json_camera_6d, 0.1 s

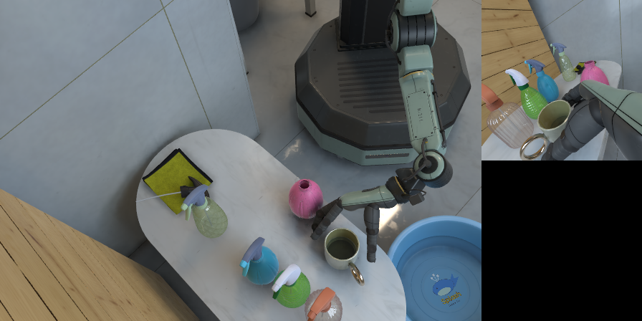R 241 195 1142, -28 94 21, -89 -34 32, 115, tips 19 -11 148, 27 125 149, 5 124 150, -16 124 146. Camera 1607, -15 -45 -88
{"arm": {"position": [0.241, 0.195, 1.142], "rotation": [-0.369, 0.098, -0.924, -0.886, -0.338, 0.318], "gripper": 0.115, "thumb": [0.019, -0.011, 0.148], "index": [0.027, 0.125, 0.149], "middle": [0.005, 0.124, 0.150], "ring": [-0.016, 0.124, 0.146]}}

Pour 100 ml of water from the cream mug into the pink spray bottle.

{"arm": {"position": [0.252, 0.169, 1.131], "rotation": [-0.368, 0.099, -0.925, -0.887, -0.337, 0.317], "gripper": 0.115, "thumb": [0.019, -0.013, 0.148], "index": [0.027, 0.124, 0.150], "middle": [0.005, 0.126, 0.150], "ring": [-0.016, 0.126, 0.146]}}
